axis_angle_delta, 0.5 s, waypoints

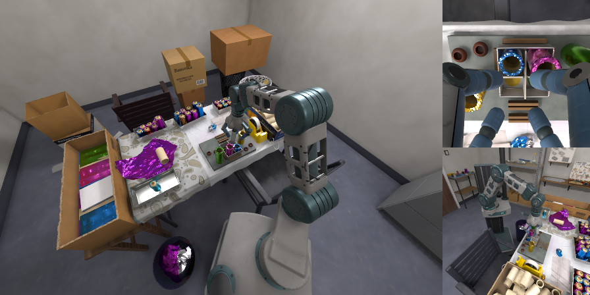R 522 279 155, 0 0 -100, -5 100 0, 49, tips 0 -34 157, 34 0 157, 0 34 157, -34 0 157. Base. Head 19 54. Camera 9 187 765, 56 19 -81, 32 -95 0

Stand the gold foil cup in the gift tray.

position: 7.6 -2.6 -1.9; rotation: -0.07 -0.93 -0.37 0.1; gripper: 4.9; index: 0.0 0.0 0.0; middle: 0.0 0.0 0.0; ring: 0.0 0.0 0.0
base: 0.0 0.0 0.0
